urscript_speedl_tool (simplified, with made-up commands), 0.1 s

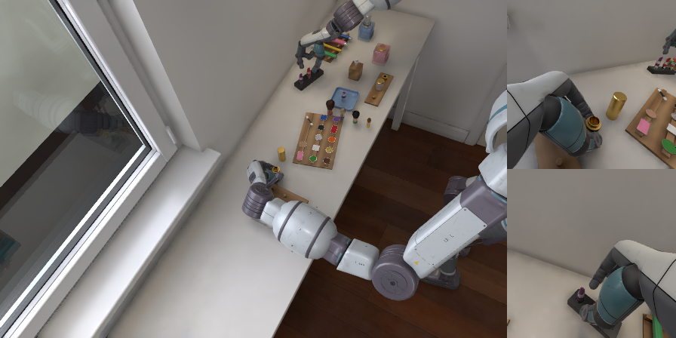R 52 1176 1174, -17 94 -28, -86 -1 51, 19, tips 21 31 153, 22 85 155, 9 54 93. L -100 1256 745, 50 75 43, 67 -1 -75, 10, tips 22 -36 153, 23 -78 155, 9 -55 79. Base. Camera 1275, -12 85 52, 99 14 0

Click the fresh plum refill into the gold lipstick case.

right: speedl(in_tool([-0.002, 0.044, -0.007, 0.06, 0.00, -0.07]), a=5)
right: rq_move(215)
right: set_thumb([0.000, 0.000, 0.000])
right: set_index([0.000, 0.000, 0.000])
right: set_middle([0.000, 0.000, 0.000])
left: speedl(in_tool([0.000, 0.000, 0.000, 0.00, 0.00, 0.00]), a=5)
left: rq_move(255)
left: set_thumb([0.000, 0.000, 0.000])
left: set_index([0.000, 0.000, 0.000])
left: set_middle([0.000, 0.000, 0.000])
set_base([0.000, 0.000, 0.00])
